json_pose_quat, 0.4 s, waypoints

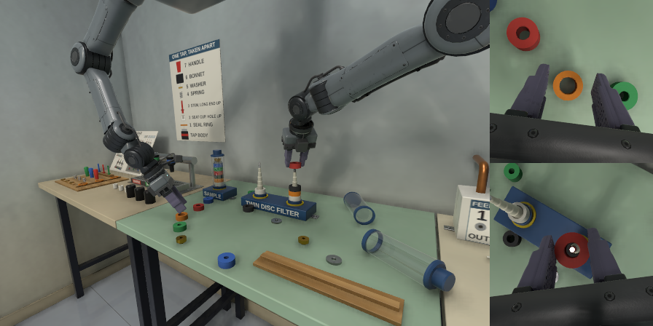R 339 -45 979, 41 33 -85, 64 -77 1, 38. L 95 251 849, 40 -34 -85, -65 -76 0, 52. Base. Camera -367 -381 1130, 78 60 -19, 60 -80 -4
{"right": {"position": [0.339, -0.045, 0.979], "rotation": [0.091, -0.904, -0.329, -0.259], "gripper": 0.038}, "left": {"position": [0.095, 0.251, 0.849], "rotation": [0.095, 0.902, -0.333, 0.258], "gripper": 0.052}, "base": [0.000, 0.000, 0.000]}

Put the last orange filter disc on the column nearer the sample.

{"right": {"position": [0.339, -0.045, 0.928], "rotation": [0.090, -0.904, -0.329, -0.259], "gripper": 0.052}, "left": {"position": [0.096, 0.251, 0.820], "rotation": [0.094, 0.902, -0.330, 0.261], "gripper": 0.012}}
